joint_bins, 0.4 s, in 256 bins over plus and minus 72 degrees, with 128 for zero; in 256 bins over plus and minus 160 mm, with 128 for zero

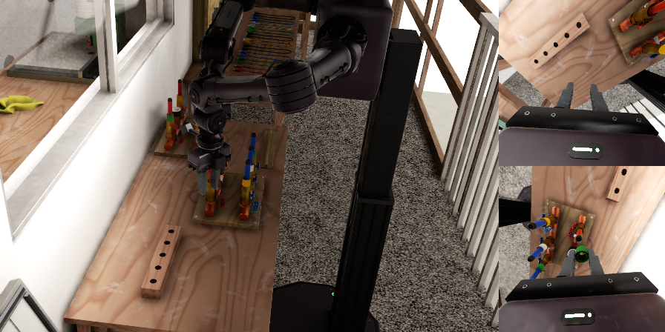R joints 93 -3 -110 85 -70 5 -113, 415 77 269, 0 0 -100, 93 36 0, 23. L joints 98 71 -120 116 -69 -7 -87, 379 320 256, 0 0 -100, -64 -77 0, 32. Torso joints 936. Base. Camera 188 1592 1097, 6 -86 -51, -99 -10 6

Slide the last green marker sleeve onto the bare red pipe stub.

128 125 129 128 127 128 131 45 126 129 132 128 126 128 128 74 125 128 128 128
